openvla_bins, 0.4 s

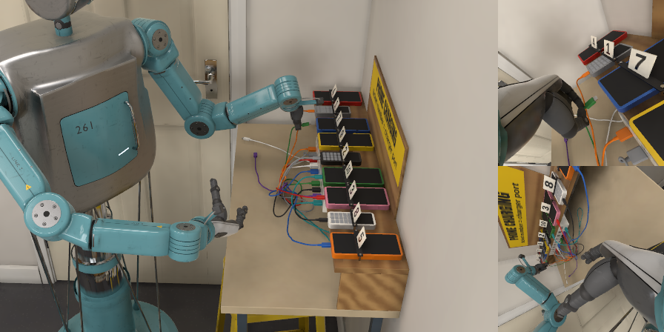R -49 76 1442, 7 -72 69, 58 60 56, 96, tips 15 -12 123, 21 106 124, 4 106 125. L 154 -120 1856, 17 79 59, 2 60 -80, 0, tips 16 -39 107, 19 -53 109, 6 -45 62. Base. Camera 1072, 0 -83 -56

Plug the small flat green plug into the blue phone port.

128 128 128 128 128 128 255 128 128 128 128 128 128 128 128 128 134 128 127 140 96 149 0 128 126 127 129 130 126 128 128 129 128 128 128
